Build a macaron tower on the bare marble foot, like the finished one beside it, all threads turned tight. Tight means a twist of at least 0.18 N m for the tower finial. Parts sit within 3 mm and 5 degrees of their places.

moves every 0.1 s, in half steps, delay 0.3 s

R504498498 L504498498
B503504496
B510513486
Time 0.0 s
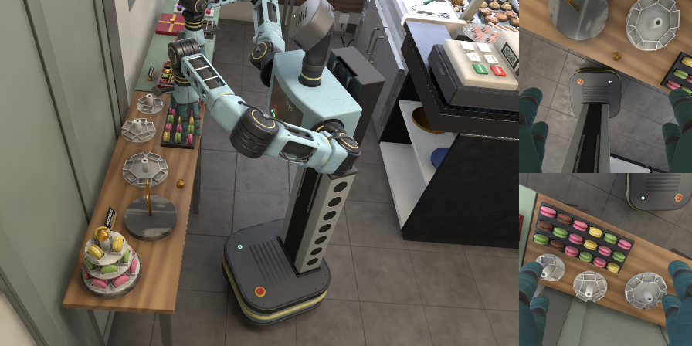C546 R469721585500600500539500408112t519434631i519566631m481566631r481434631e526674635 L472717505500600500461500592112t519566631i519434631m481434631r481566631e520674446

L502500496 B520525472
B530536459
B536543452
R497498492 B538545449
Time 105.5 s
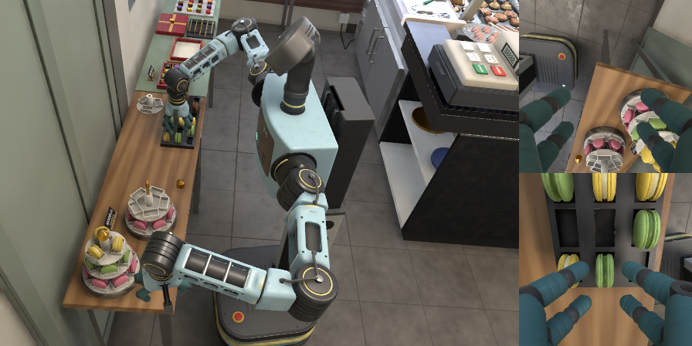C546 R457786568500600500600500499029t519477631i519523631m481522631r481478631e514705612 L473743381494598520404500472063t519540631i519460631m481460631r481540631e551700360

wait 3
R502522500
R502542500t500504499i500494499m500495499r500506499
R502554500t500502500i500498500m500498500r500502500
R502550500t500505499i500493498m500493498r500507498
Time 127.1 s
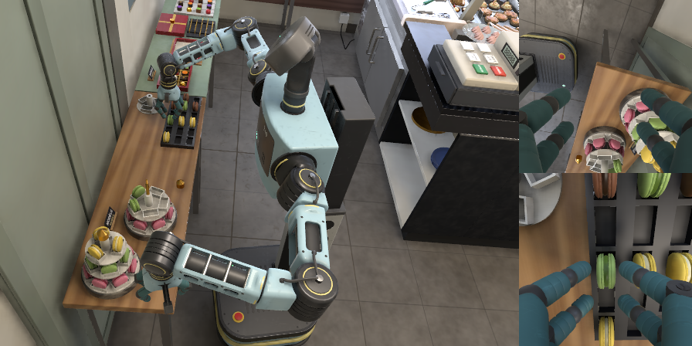C546 R446790592500600500600500499024t519479632i519520631m481520631r481480631e514705612 L473743381494598520404500472063t519540631i519460631m481460631r481540631e551700360

hold
hold
hold
R502498500t500506500i500495500m500495500r500506500
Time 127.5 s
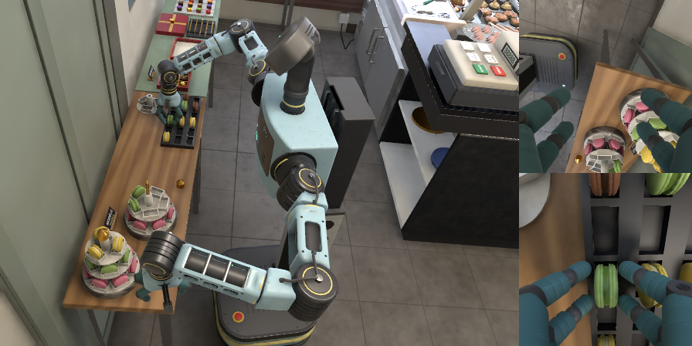C546 R446795593500600500600500499024t519479632i519520631m481520631r481480631e512707611 L473743381494598520404500472063t519540631i519460631m481460631r481540631e551700360

R502496500
Rt500506500i500495500m500495500r500506500
R502494500t500502499i500498499m500498499r500503499
R502492500t500504498i500494498m500495498r500505498
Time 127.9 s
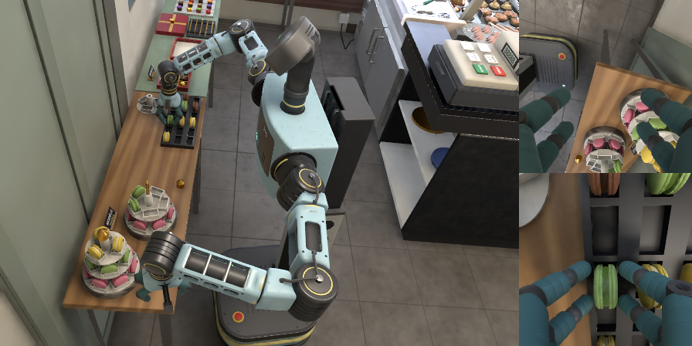C546 R446795592500600500600500499020t519482632i519518631m481518631r481482632e512707611 L473743381494598520404500472063t519540631i519460631m481460631r481540631e551700360

R502488498
R502474498
R502458494t500503499i500495498
R506440476500498500500
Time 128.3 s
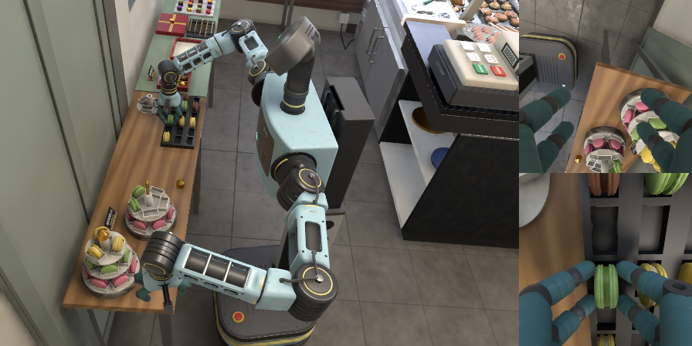C546 R446794592500600500600500499017t519484631i519517631m481517631r481484632e513706611 L473743381494598520404500472063t519540631i519460631m481460631r481540631e551700360

R508428450500496500500
R515426413500486500500
R520428379500476500500
R525436358500460498500
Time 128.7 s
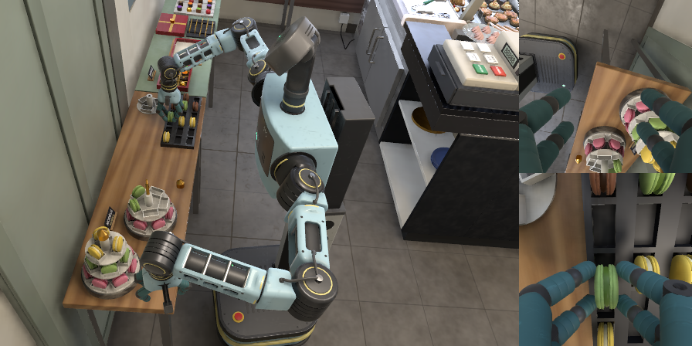C546 R446787590500600500600500499017t519484631i519517631m481517631r481484631e515704612 L473743381494598520404500472063t519540631i519460631m481460631r481540631e551700360

R528442346500448498500
R528450344498438498500
R528454344498432500500e426534470
R530460344498428500500
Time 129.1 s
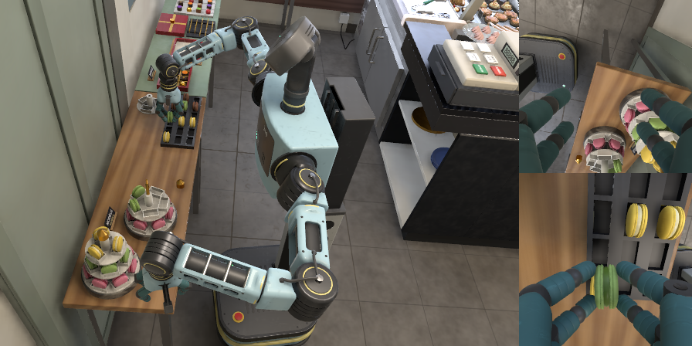C546 R449776572500600500599500514017t519484631i519517631m481517631r481484631e512705611 L473743381494598520404500472063t519540631i519460631m481460631r481540631e551700360

R530462346498428500500
R530466344500428500500
R530468344500428498500
R530470344498428500500
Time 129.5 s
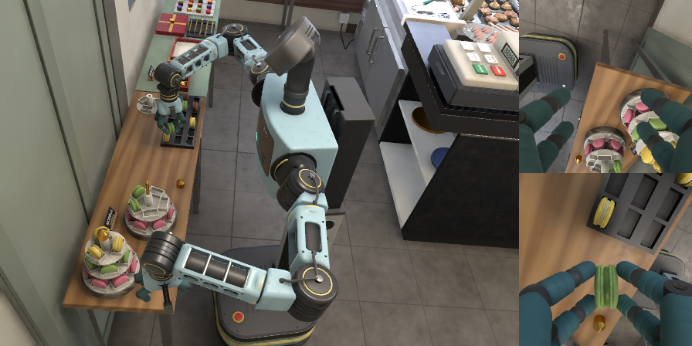C546 R453769547500600500587500549017t519484631i519517631m481517631r481484631e499711605 L473743381494598520404500472063t519540631i519460631m481460631r481540631e551700360

R530474344498428500500
R528476344498428500500
R528480342498428500500
R526482342498428500500e423492354
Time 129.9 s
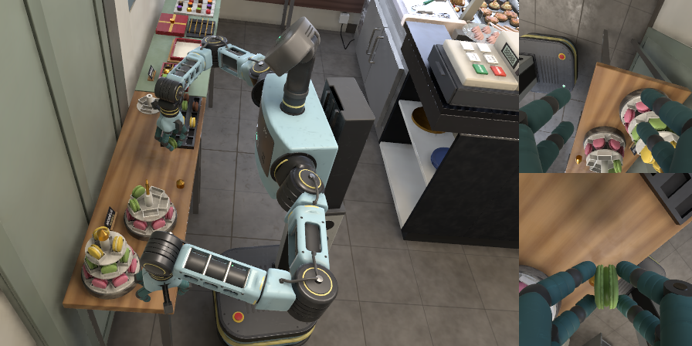C546 R458764521500600501561499579017t519484631i519517631m481517631r481484631e481718590 L473743381494598520404500472063t519540631i519460631m481460631r481540631e551700360

R523484341498428500500e435474352
R519488341498428500500e450468348
R513492340498430500500
R502498342498438500500
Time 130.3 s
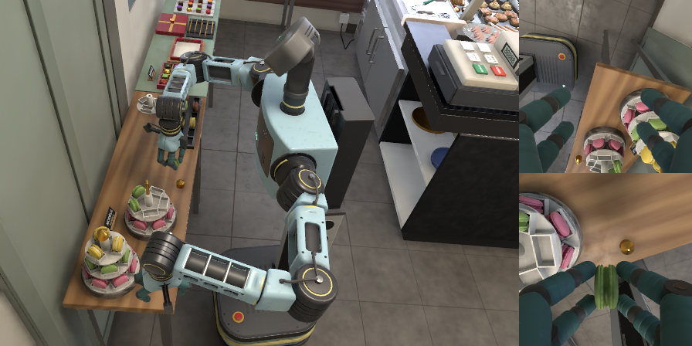C546 R462761495501600501524499597017t519484631i519517631m481517631r481484631e468718567 L473743381494598520404500472063t519540631i519460631m481460631r481540631e551700360

R490504349496448502500
R470514375496462502500
R453522410496474502500
R441528457
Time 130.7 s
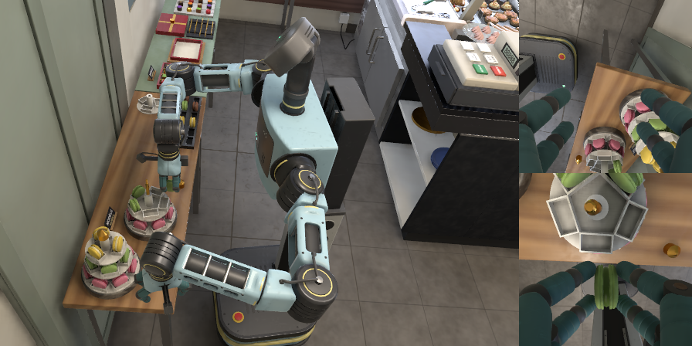C546 R464760469501600502486498599017t519484631i519517631m481517631r481484631e464714541 L473743381494598520404500472063t519540631i519460631m481460631r481540631e551700360

R438530497496492502500
R447528532
R460524551
R478516544
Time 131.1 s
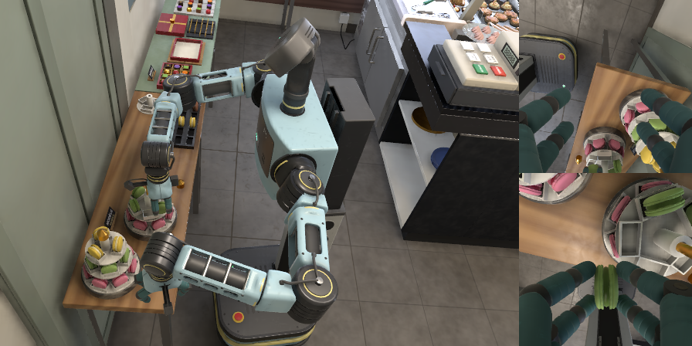C546 R457763454501600502471499596017t519484631i519517631m481517631r481484631e465714530 L473743381494598520404500472063t519540631i519460631m481460631r481540631e551700360

hold
R497502510
hold
hold
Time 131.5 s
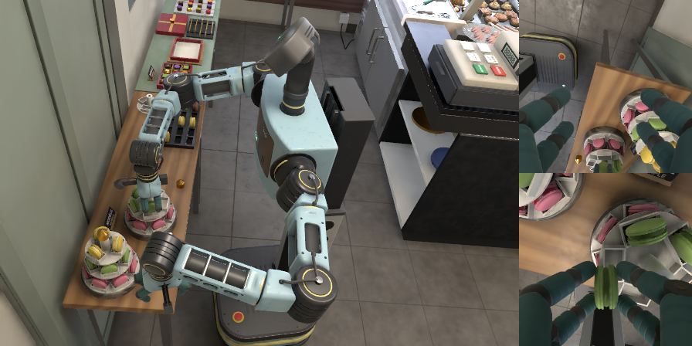C546 R451767461500600500470500596017t519484631i519517631m481517631r481484631e464715536 L473743381494598520404500472063t519540631i519460631m481460631r481540631e551700360

hold
hold
hold
R502500506
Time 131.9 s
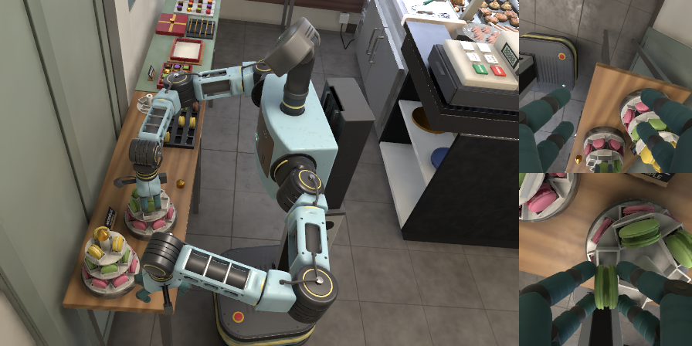C546 R450767461500600500470500596017t519484631i519517631m481517631r481484631e464715537 L473743381494598520404500472063t519540631i519460631m481460631r481540631e551700360

hold
hold
R502498504
hold
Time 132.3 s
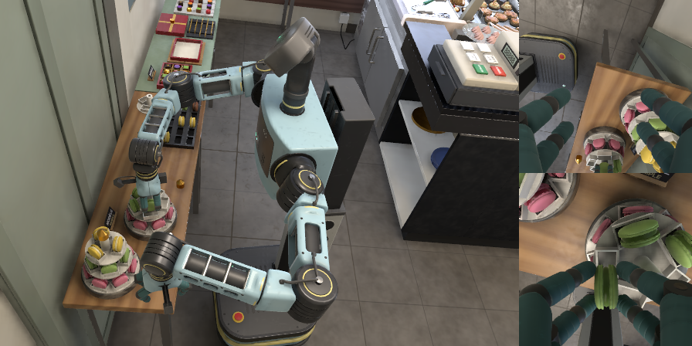C546 R450767461500600500471500596017t519484631i519517631m481517631r481484631e464715537 L473743381494598520404500472063t519540631i519460631m481460631r481540631e551700360

hold
R500512502500502500500
R498524500
R498534500
R498534502
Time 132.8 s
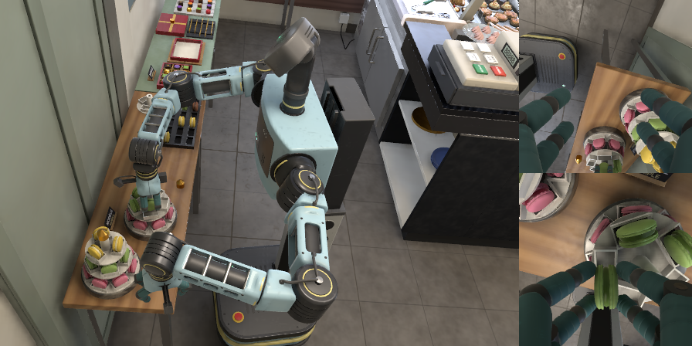C546 R450767462500600500471500596017t519484631i519517631m481517631r481484631e464715537 L473743381494598520404500472063t519540631i519460631m481460631r481540631e551700360

R500528502
R502520502
R502512502
hold
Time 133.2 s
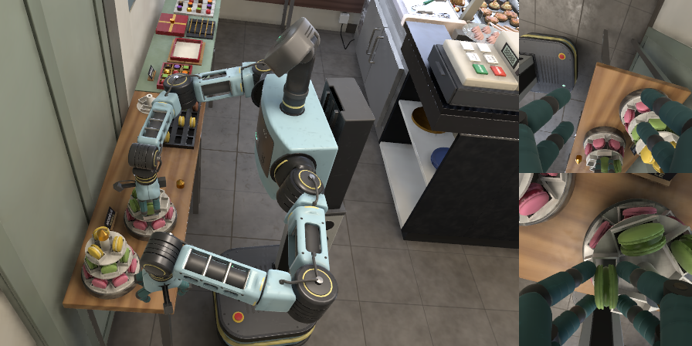C546 R449773461500600500471500596017t519484631i519517631m481517631r481484631e465718537 L473743381494598520404500472063t519540631i519460631m481460631r481540631e551700360

hold
hold
hold
R502496502t500501499i500498499m500497499r500502499
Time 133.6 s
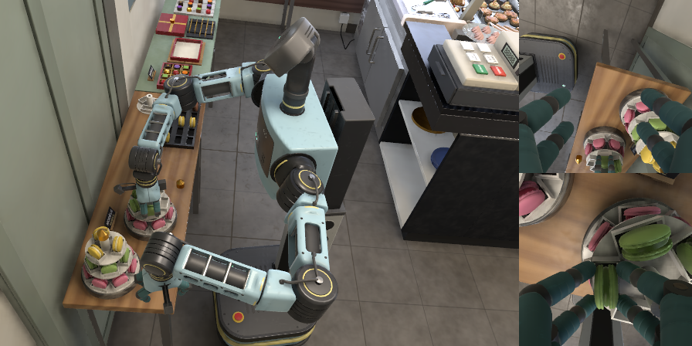C546 R450775461500600500471500596017t519484631i519517631m481517631r481484631e465718537 L473743381494598520404500472063t519540631i519460631m481460631r481540631e551700360

Rt501500500i500501500m500499500r500501500
R502494502t500498500i500502500m500502500r500498500
R502492502t500496500i500504500m500504500r500496500
R502476500i500503500
R504460496i500501500m500502500r500497500
R508448481
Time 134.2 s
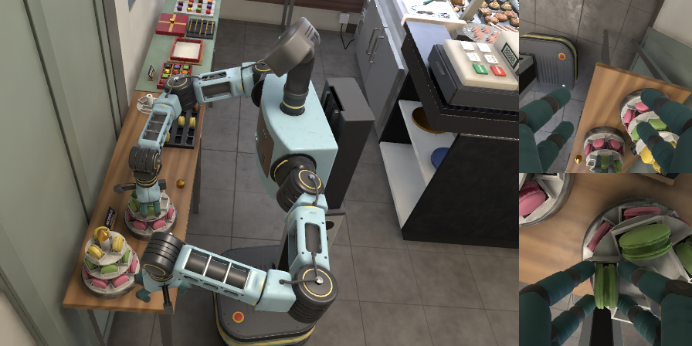C546 R450774461500600500471500596021t519482631i519519631m481519631r481482632e465718537 L473743381494598520404500472063t519540631i519460631m481460631r481540631e551700360

R515448465
R527458460500502500500
R542470471
R564482501500506500500
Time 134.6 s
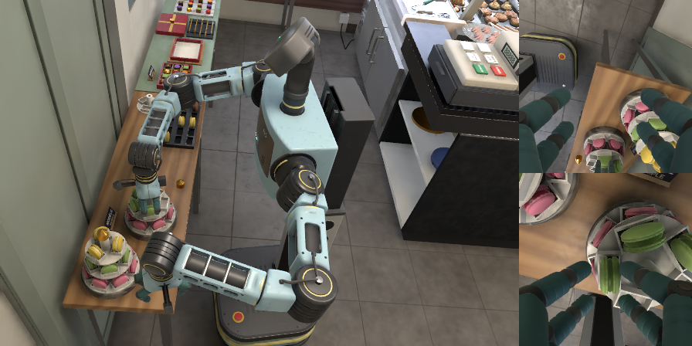C546 R450767459500600500471500596025t519480631i519521631m481521631r481480632e465715534 L473743381494598520404500472063t519540631i519460631m481460631r481540631e551700360

R580488534500510500500
R580494579500518500500
R571498616500528500500
R553504645500540500500e503524635
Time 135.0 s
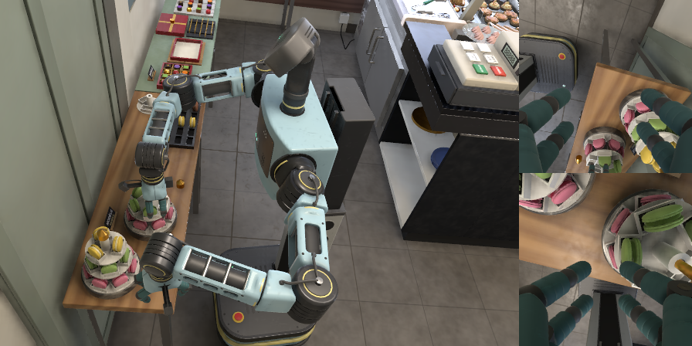C546 R459763456500600500474500597025t519480631i519521631m481521631r481480632e465714533 L473743381494598520404500472063t519540631i519460631m481460631r481540631e551700360

R535508661500552498500
R519510670502560498500
R508514673502564498500
R502516673502564498500
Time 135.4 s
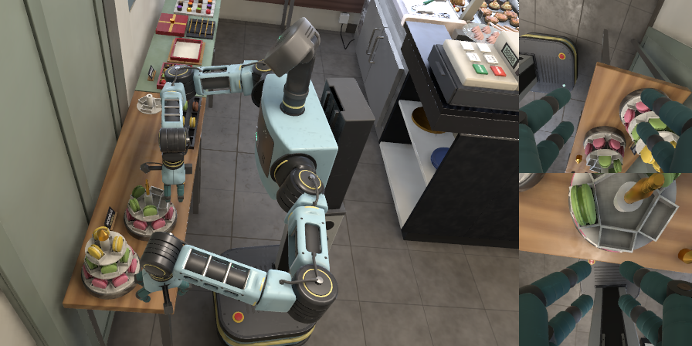C546 R468763476499600499493501600025t519480631i519521631m481521631r481480632e465717553 L473743381494598520404500472063t519540631i519460631m481460631r481540631e551700360

R496516672502566498500
R494516674502566498500
R492518674502566498500
R490520674502566498500
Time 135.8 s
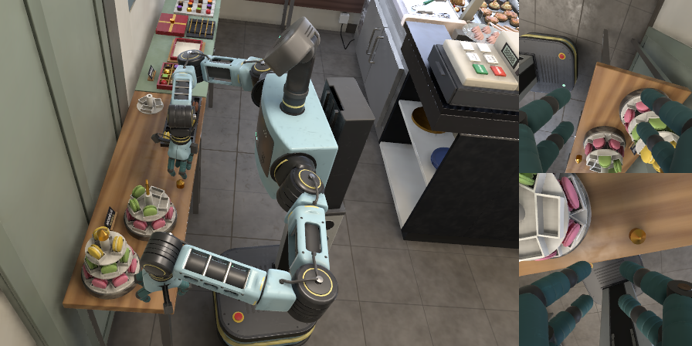C546 R469766504499600499528501596025t519480631i519521631m481521631r481480632e474718580 L473743381494598520404500472063t519540631i519460631m481460631r481540631e552700360

R489520672502566498500
R487520671502566498500
R487520671502564500500
R485520671502564500500
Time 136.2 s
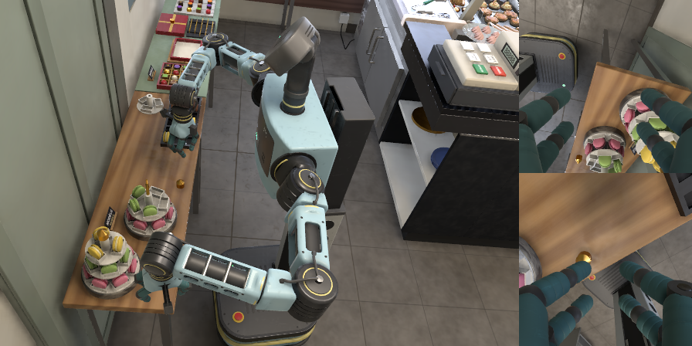C546 R467769531500600499561501579025t519480631i519521631m481521631r481480632e495712603 L473743381494598520404500472063t519540631i519460631m481460631r481540631e551700360

R485522669502564500500
R485522669504564500500
R483522669504564500500e579468512
R483522669502562500500
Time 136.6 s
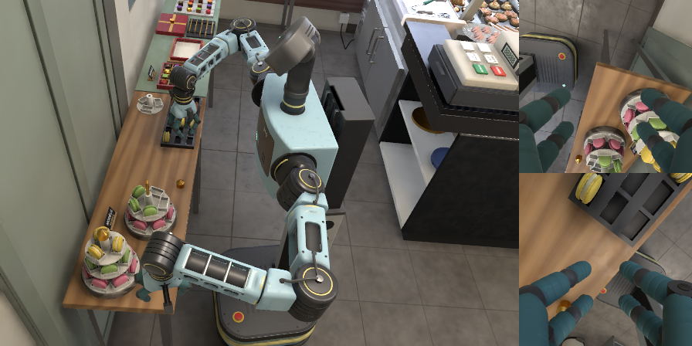C546 R464772558501600499585500553025t519480631i519521631m481521631r481480632e516703612 L473743381494598520404500472063t519540631i519460631m481460631r481540631e551700360

R483522669502560500500
R483526667502552500500
R483526665502542500500
R486528651502528502500
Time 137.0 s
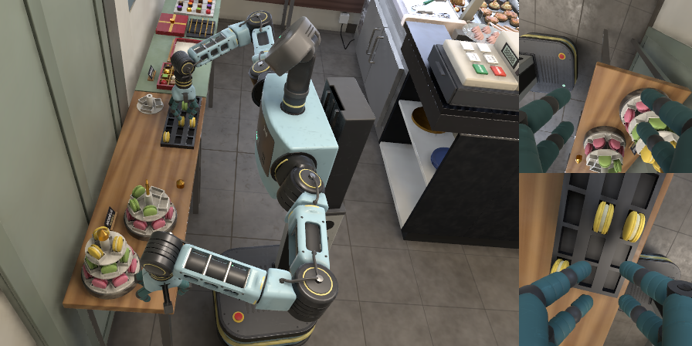C546 R461776585501600499598500520025t519480631i519521631m481521631r481480632e528698614 L473743381494598520404500472063t519540631i519460631m481460631r481540631e551700360

R488530633502518502500
R490536596
R495538560
R498530528
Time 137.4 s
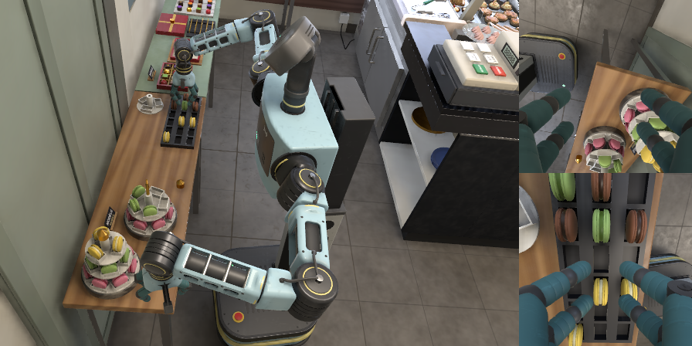C546 R458780611500600499600500500025t519480631i519521631m481521631r481480632e529697614 L473743381494598520404500472063t519540631i519460631m481460631r481540631e551700360

R499516510
hold
hold
hold
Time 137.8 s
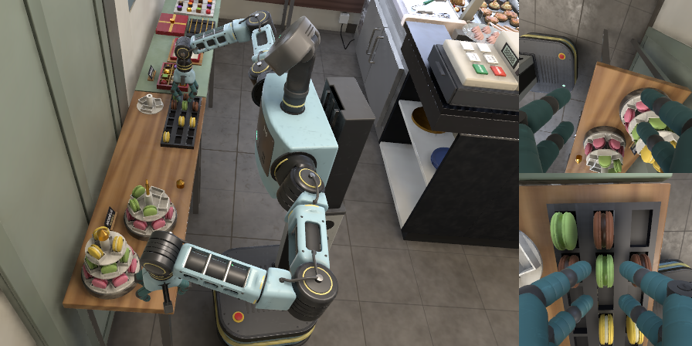C546 R457786619500600499600500498025t519480631i519521631m481521631r481480632e527698614 L473743381494598520404500472063t519540631i519460631m481460631r481540631e551700360

hold
hold
R502500496
R502500494
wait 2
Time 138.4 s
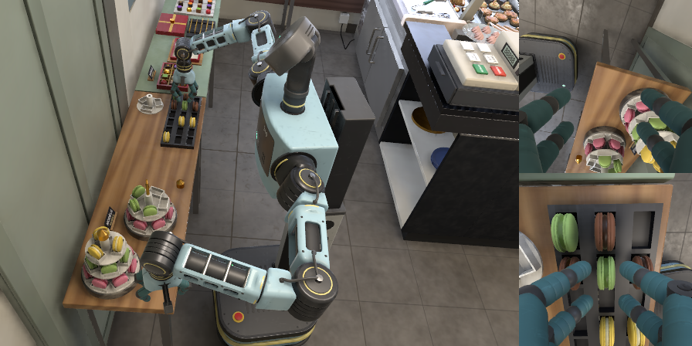C546 R457786619500600500600500499025t519480631i519521631m481521631r481480632e526698614 L473743381494598520404500472063t519540631i519460631m481460631r481540631e551700360

hold
R502518498
R502538498
R502552498
R502548498
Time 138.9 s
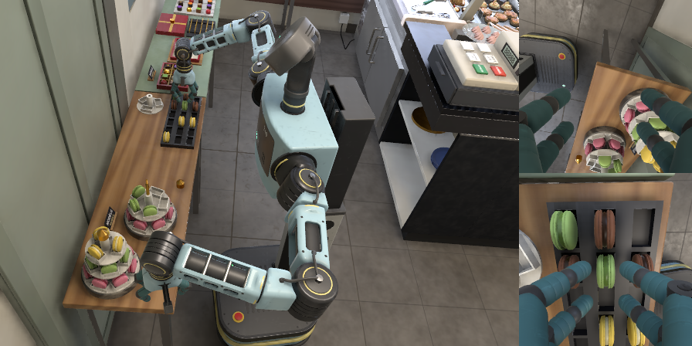C546 R457786618500600500600500499025t519480631i519521631m481521631r481480632e526699614 L473743381494598520404500472063t519540631i519460631m481460631r481540631e551700360

R502532498
hold
R502504500
hold
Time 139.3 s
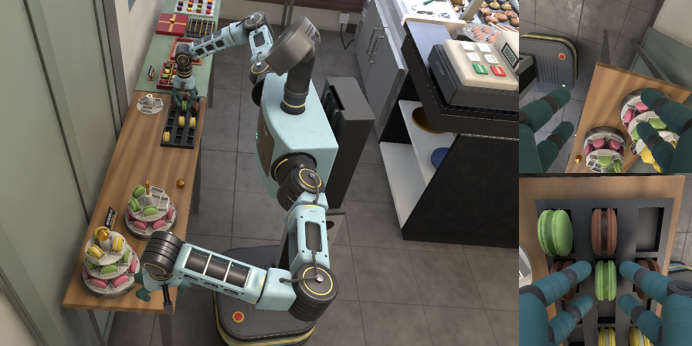C546 R457794618500600500600500499025t519480631i519521631m481521631r481480632e523700614 L473743381494598520404500472063t519540631i519460631m481460631r481540631e551700360

hold
Rt499505500i500495500m500494500r500506500
hold
R502496498t500505500i500495500r500506500
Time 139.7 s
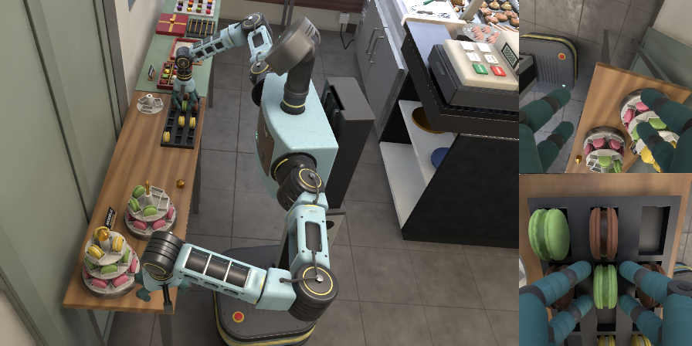C546 R457795618500600500600500499025t519480631i519521631m481521631r481480632e523701614 L473743381494598520404500472063t519540631i519460631m481460631r481540631e551700360

R502494498t500501500i500498500m500499499r500501499
R502492498t500503499i500496499m500494498r500506498
R502488500i500495498
R502474498
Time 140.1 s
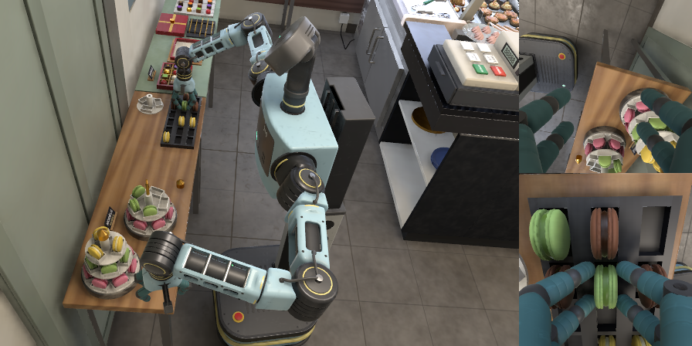C546 R457795618500600500600500499018t519483631i519518631m481518632r481483632e523701614 L473743381494598520404500472063t519540631i519460631m481460631r481540631e551700360

R502458494t500502499
R502442478500498500500
R501434456
R498436418500490500500e516496501
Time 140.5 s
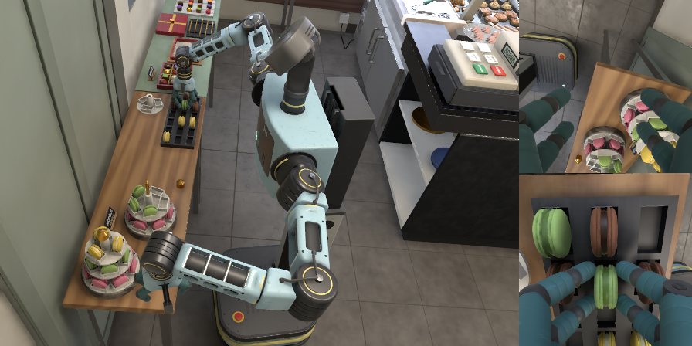C546 R457792617500600500600500499017t518484631i519517631m481517631r481483632e524699614 L473743381494598520404500472063t519540631i519460631m481460631r481540631e551700360

R497444381500482500500
R497454353500468500500
R499462337500456498500
R499468331500446498500
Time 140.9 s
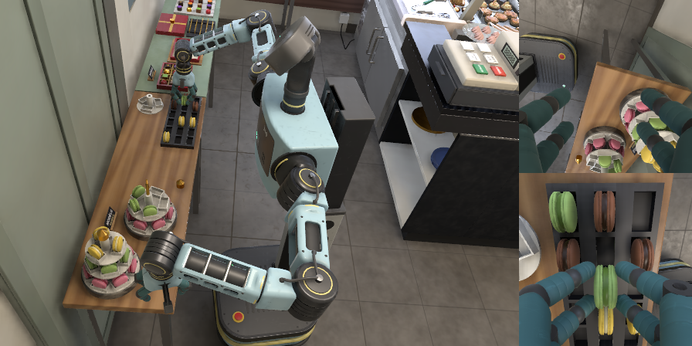C546 R457782609500600500600500502017t519484631i519517631m481517631r481483632e528698614 L473743381494598520404500472063t519540631i519460631m481460631r481540631e551700360

R498472327498442498500
R498472327498440500500
R498474325498440500500
R500474325498438500500
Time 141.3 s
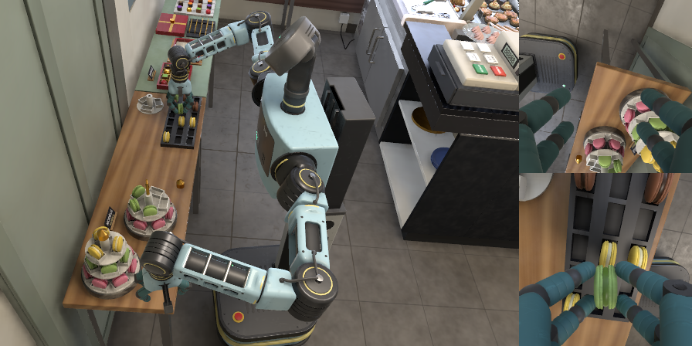C546 R456776584500600501597499525017t519484631i519517631m481517631r481483632e522700613 L473743381494598520404500472063t519540631i519460631m481460631r481540631e551700360

R500474325498440500500
R498474327498440500500e373546436
R498474327498440500500
R498476327498440500500
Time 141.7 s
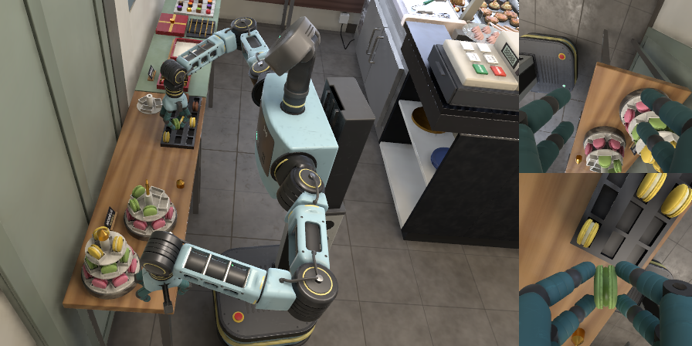C546 R456772555500600501583499556017t519484631i519517631m481517631r481483632e505708609 L473743381494598520404500472063t519540631i519460631m481460631r481540631e551700360

R497478329498440500500
R497480329498444500500
R495482329498450500500
R491488331498464502500
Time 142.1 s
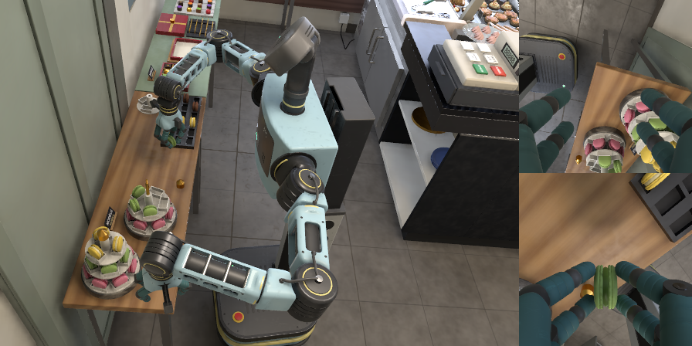C546 R455768527500600501560499580017t519484631i519517631m481517631r481483632e484714594 L473743381494598520404500472063t519540631i519460631m481460631r481540631e551700360

R486496340498476502500
R482504368
R482508400
R487508441
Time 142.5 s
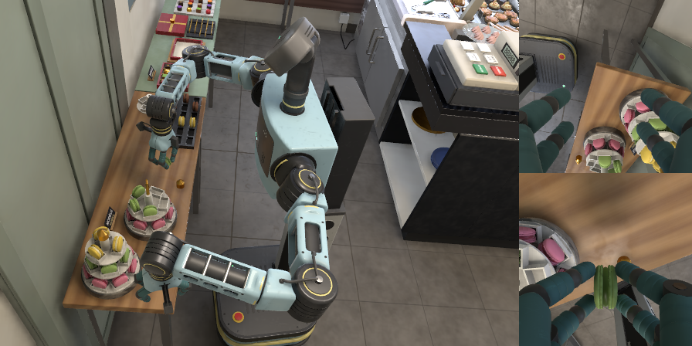C546 R453765500500600501536499593017t519484631i519517631m481517631r481483632e469718570 L473743381494598520404500472063t519540631i519460631m481460631r481540631e551700360

hold
hold
hold
hold
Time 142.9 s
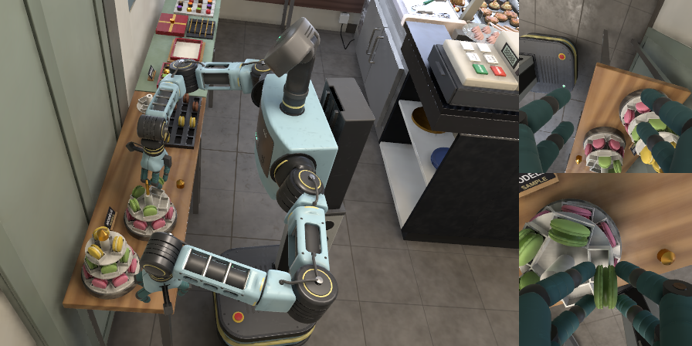C546 R451766483500600501533499594017t519484631i519517631m481517631r481483632e466718558 L473743381494598520404500472063t519540631i519460631m481460631r481540631e552700360

hold
hold
hold
R502500506
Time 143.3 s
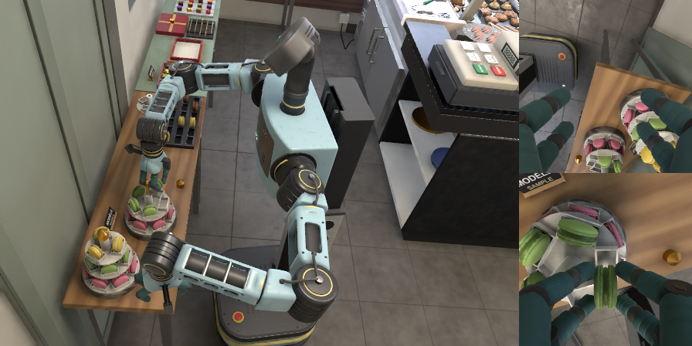C546 R451767483500600500533500594017t519484631i519517631m481517631r481483632e466718558 L473743381494598520404500472063t519540631i519460631m481460631r481540631e552700360

hold
hold
hold
hold
R498512504
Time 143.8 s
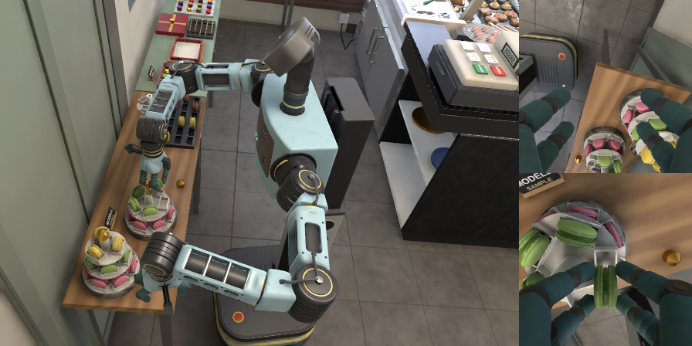C546 R451767483500600500533500594017t519484631i519517631m481517631r481483632e466718558 L473743381494598520404500472063t519540631i519460631m481460631r481540631e552700360

R496524504
R496532506
R498534504
R500528504
R502522502
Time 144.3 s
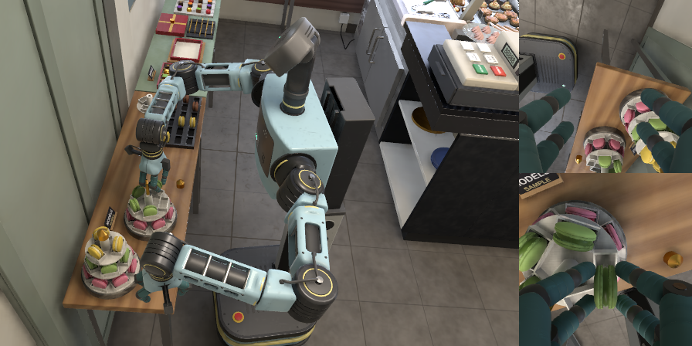C546 R450770484500600500533500594017t519484631i519517631m481517631r481483632e466720558 L473743381494598520404500472063t519540631i519460631m481460631r481540631e552700360

hold
hold
hold
hold
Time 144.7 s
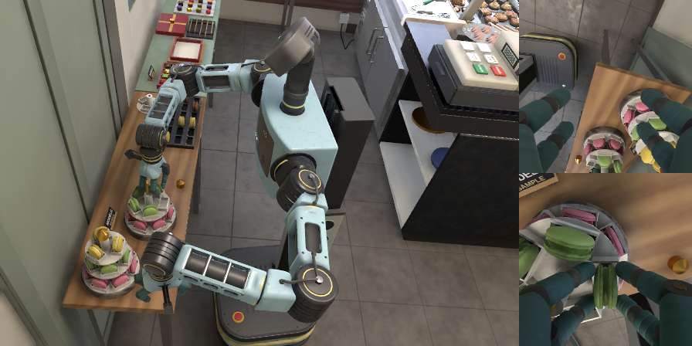C546 R450774484500600500533500594017t519484631i519517631m481517631r481483632e466721558 L473743381494598520404500472063t519540631i519460631m481460631r481540631e552700360

Rt500501500i500498500m500498499r500503499
R502496502t500499500i500499500m500499500r500499500
Rt500498500i500502500m500502500r500498500
R502492504t500497500i500503500m500503500r500497500
R502478504
R503460508t500499500r500497500
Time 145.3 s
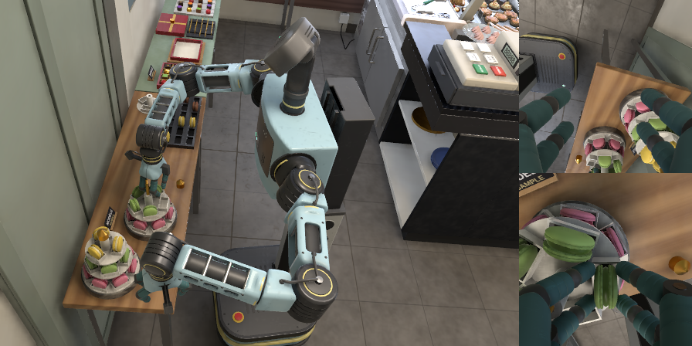C546 R450774484500600500533500594018t519483631i519517631m481517631r481482632e466721558 L473743381494598520404500472063t519540631i519460631m481460631r481540631e552700360

R508448523r500498500
R515448543500500498500r500499500
R518462576500502498500t500499500r500500499
R516478606500506498500
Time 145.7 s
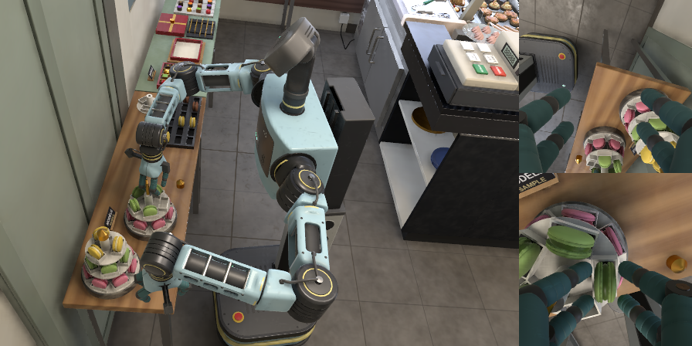C546 R450770484500600500533500594023t519480631i519520631m481520631r481480632e466719560 L473743381494598520404500472063t519540631i519460631m481460631r481540631e552700360

R509494635500514500500
R504504655500522500500
R501512665500534498500
R499516668500542498500
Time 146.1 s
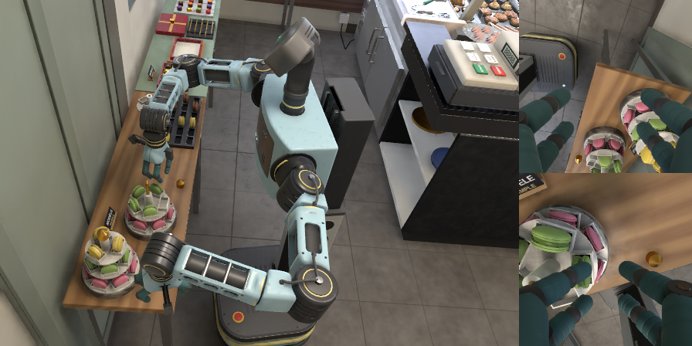C546 R452764496500600500535500594024t519480631i519520631m481520631r481479631e470717573 L473743381494598520404500472063t519540631i519460631m481460631r481540631e552700360

R497518668502550498500
R495520668502552498500
R495520668502552498500
R495520670502552500500
